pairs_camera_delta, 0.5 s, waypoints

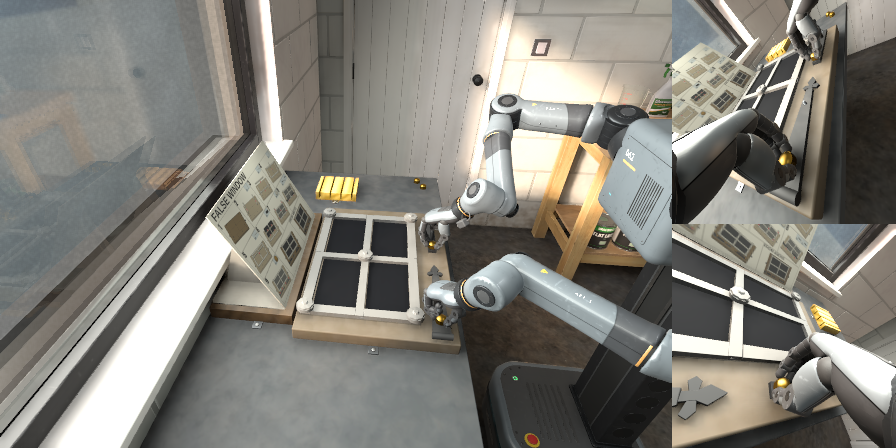R 281 56 1125, 0 82 57, -75 -38 54, 15, tips 17 31 123, 25 61 124, 6 64 125, -13 41 59. L 247 216 896, 0 82 58, 55 48 -68, 16, tips 17 -31 122, 25 -64 124, 6 -62 123, -13 -42 58. Base. Camera 718, -1 -82 -57

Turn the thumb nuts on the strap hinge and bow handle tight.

R: position x=+2 y=+0 z=+0 rotation rx=+0.5 ry=+9.0 rz=+5.7 grip=-14 thumb thumb_x=+1 thumb_y=+17 thumb_z=-6 index index_x=-1 index_y=-7 index_z=-3 middle middle_x=+0 middle_y=-13 middle_z=-5 ring ring_x=+0 ring_y=+2 ring_z=-2 | L: position x=+0 y=-1 z=+0 rotation rx=+0.2 ry=+8.8 rz=+6.1 grip=-15 thumb thumb_x=+2 thumb_y=-24 thumb_z=-9 index index_x=-1 index_y=+14 index_z=-4 middle middle_x=+0 middle_y=+12 middle_z=-5 ring ring_x=+0 ring_y=-1 ring_z=-1 | base forward=+0 left=+0 turn_left=+0.0
